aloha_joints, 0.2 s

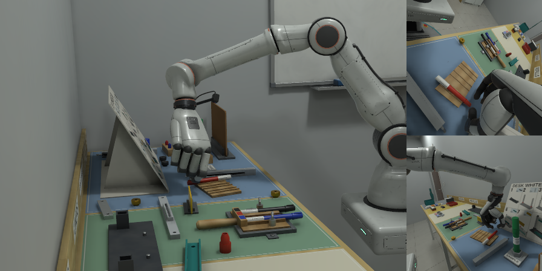R joints 12 28 82 -4 90 -159, 647 -61 34, 25 -20 -95, -33 90 -28, 13, tips 24 42 155, 25 91 156, 9 61 105, -14 57 94, -31 55 85. Torso joints 340. Base. Camera 683 1458 483, -5 -98 -21, -100 6 -3
[0.204, 0.481, 1.439, -0.070, 1.578, -2.782, 0.09, 0.024, 0.042, 0.155, 0.025, 0.091, 0.156, 0.009, 0.061, 0.105, -0.014, 0.057, 0.094, -0.031, 0.055, 0.085, 0.340, 0.000, 0.000, 0.000]

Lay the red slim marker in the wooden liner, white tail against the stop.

[0.208, 0.484, 1.446, -0.064, 1.564, -2.775, 0.09, 0.025, 0.042, 0.154, 0.025, 0.091, 0.156, 0.009, 0.062, 0.105, -0.014, 0.057, 0.094, -0.030, 0.055, 0.085, 0.340, 0.000, 0.000, 0.000]
